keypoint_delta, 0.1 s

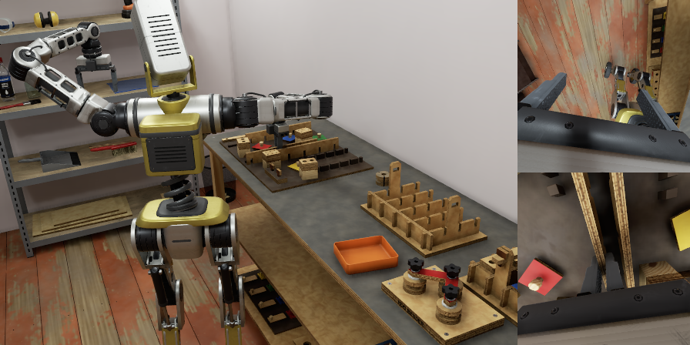R 36 817 2054, -1 100 0, 39 1 -92, 8. L -609 492 1920, 0 100 0, 100 0 0, 110. Base. Camera 1713, -2 41 91, 100 6 0

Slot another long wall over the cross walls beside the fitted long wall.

R500480500503501492497501508 B500500500
